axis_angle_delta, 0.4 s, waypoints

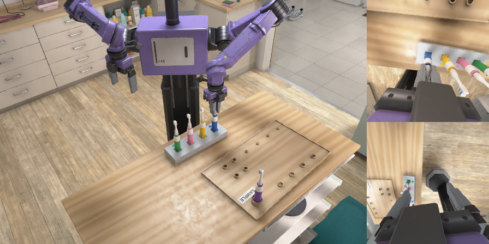R 475 -159 366, 0 0 -100, -57 -82 0, 94. L 370 194 150, 0 0 -100, 60 -80 0, 14. Base. Camera 1432 151 1004, -75 -7 -65, -5 100 -5

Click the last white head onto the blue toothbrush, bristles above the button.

right position: -0.1 0.0 0.0; rotation: -0.03 -0.16 0.99 0.3
left position: 0.0 0.0 0.3; rotation: 0.28 -0.96 -0.01 0.1; gripper: 3.0
